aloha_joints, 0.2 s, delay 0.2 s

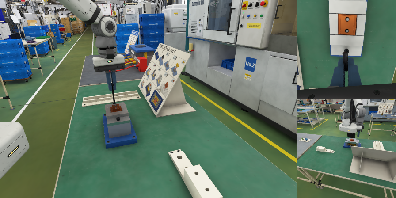R joints -46 28 104 0 48 112, 427 372 158, 1 0 -100, -92 -40 -1, 5. Torso joints 512. Base. Camera 598 -315 405, -4 91 -40, 100 2 -4
[-0.794, 0.483, 1.813, -0.006, 0.840, 1.957, 0.05, 0.512, 0.000, 0.000, 0.000]

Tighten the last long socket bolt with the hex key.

[-0.796, 0.483, 1.813, -0.013, 0.840, 2.247, 0.00, 0.512, 0.000, 0.000, 0.000]
